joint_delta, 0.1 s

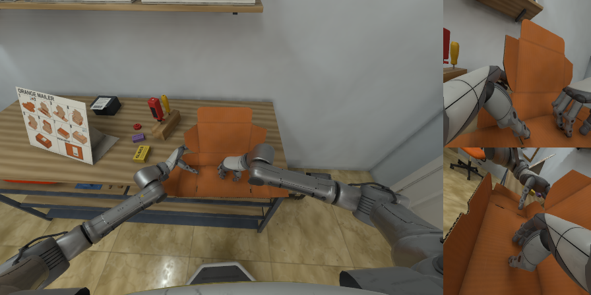R joints 31 39 -61 111 41 -50 5, 524 -57 819, 2 3 -100, 44 90 3, 34, tips 14 25 134, 25 75 136, 7 76 136, -11 76 131. L joints 16 37 -49 96 28 2 56, 601 81 868, 17 -83 -53, -90 9 -43, 104, tips 9 10 133, 24 -110 135, 7 -113 135, -11 -113 131. Torso joints 810. Base. Head -3 50. Camera 128 -3 1505, 64 -3 -77, -5 -100 0

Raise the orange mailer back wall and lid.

R487498498485498527486499t500501500i500500500m500500500r500500500 L521493469466471561452498t500500501i501508502 T499 B500500500 E499500
